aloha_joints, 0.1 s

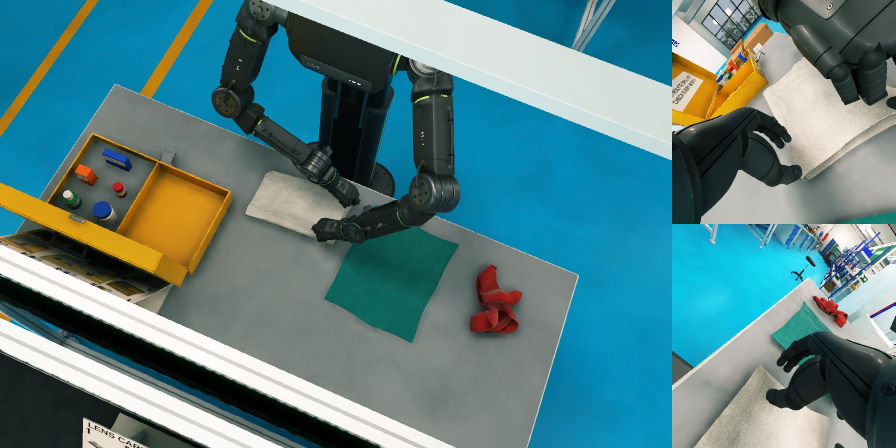R joints 27 15 -87 93 37 -44 -15, 248 110 52, 0 -1 -100, -4 100 -1, 32, tips 13 17 104, 20 62 105, 5 61 105, -8 34 55, -17 33 50. L joints 76 29 -144 89 29 7 32, 377 111 53, 0 0 -100, -4 100 0, 32, tips 13 -17 104, 20 -61 105, 5 -62 105, -8 -34 56, -18 -33 50. Torso joints 915. Base. Camera 1054 310 1894, -36 -10 -93, -40 92 6
[1.324, 0.503, -2.508, 1.561, 0.500, 0.119, 0.559, 0.40, 0.013, -0.017, 0.104, 0.020, -0.061, 0.105, 0.005, -0.062, 0.105, -0.008, -0.034, 0.056, -0.018, -0.033, 0.050, 0.464, 0.267, -1.516, 1.618, 0.645, -0.773, -0.264, 0.39, 0.013, 0.017, 0.104, 0.020, 0.062, 0.105, 0.005, 0.061, 0.105, -0.008, 0.034, 0.055, -0.017, 0.033, 0.050, 0.915, 0.000, 0.000, 0.000]

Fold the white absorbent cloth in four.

[1.306, 0.501, -2.503, 1.541, 0.498, 0.132, 0.555, 0.40, 0.013, -0.017, 0.104, 0.020, -0.061, 0.105, 0.005, -0.062, 0.105, -0.008, -0.034, 0.056, -0.017, -0.033, 0.049, 0.460, 0.263, -1.520, 1.598, 0.647, -0.758, -0.273, 0.40, 0.013, 0.017, 0.104, 0.020, 0.062, 0.105, 0.005, 0.061, 0.105, -0.008, 0.034, 0.055, -0.018, 0.033, 0.049, 0.915, 0.000, 0.000, 0.000]
